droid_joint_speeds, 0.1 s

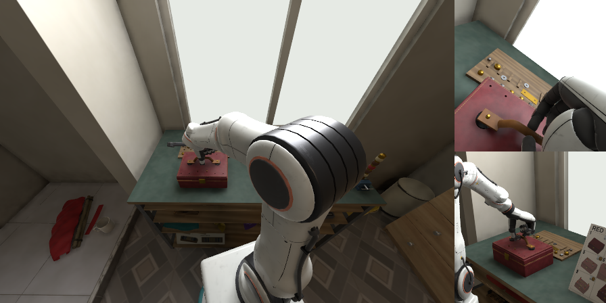R joints -14 2 121 -51 36 56, 603 78 129, 1 -1 -100, 94 -34 1, 0, tips 24 50 155, 26 81 157, 9 62 97, -14 58 86, -31 57 78. Torso joints 496. Base. Camera 21 132 709, 70 -22 -67, -30 -95 0

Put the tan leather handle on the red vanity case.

[0.00, 0.01, 0.02, -0.03, -0.02, 0.05, 1.00, 0.000, 0.000, 0.000, 0.000, 0.000, 0.000, 0.000, 0.000, 0.000, 0.000, 0.000, 0.000, 0.000, 0.000, 0.000, 0.000, 0.000, 0.000, 0.00]
